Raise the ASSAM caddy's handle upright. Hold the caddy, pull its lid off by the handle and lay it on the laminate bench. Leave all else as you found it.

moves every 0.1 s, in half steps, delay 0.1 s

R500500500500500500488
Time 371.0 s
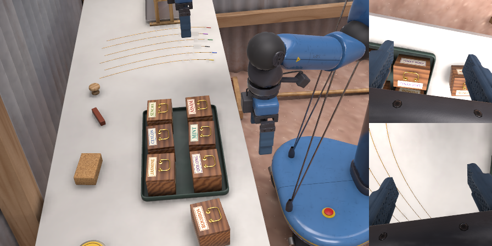C542 R487682563500600500507500400094e559643593 L531689448500600500507500400094e593655491

R503504492500492500500 L497504510500500506500
R505508478502482502476 L492512526499500514500
R509518452504462504500 L485526553498500526500
R515528427504442504486 L477540583497500542500
R520534411506428506500 L473548603497500554500
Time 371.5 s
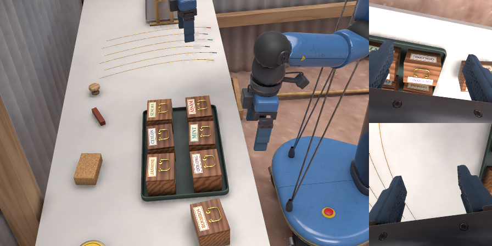C542 R489687553498600502534503406057e560643589 L527695459480598498507500400094e605658500

R520536403505422508489 L473550613496500558500
R518536401506420506500 L473548613496500558500
R518534403504424506500 L475544609496500558500
R516532409504428506492 L476540601499500554500
R513532417504434506500 L478536591499500550500
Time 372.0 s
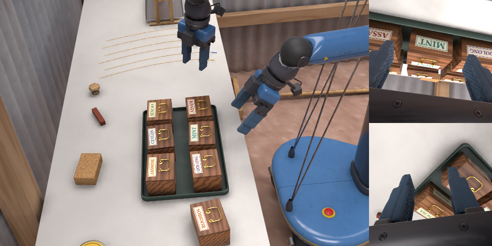C542 R495697527490599503588510453038e562639577 L519708489435575495507499400094e635655510

R513530423504440506500 L479536585497500546500
R512532431504444504500 L479536581498502532500
R512530439502448504500 L477534573501502516500
R507526456502462504500 L475526550502502506500
R504520476500476502500 L478516529
